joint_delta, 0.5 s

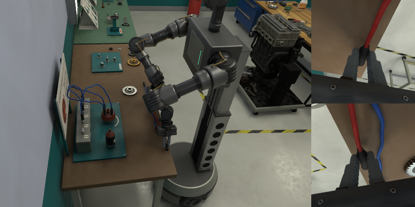R joints 74 -2 -135 111 -74 -20 -60, 303 -189 41, 0 -38 -92, 100 -4 1, 16. L joints 75 11 -137 115 -73 -28 -70, 315 267 41, 1 39 -92, -100 2 -1, 16. Torso joints 893. Base. Camera 693 1225 1251, -21 -72 -66, -97 21 8

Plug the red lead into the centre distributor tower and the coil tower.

R631658605607620440470484 L628750635602616509316484 B500500500
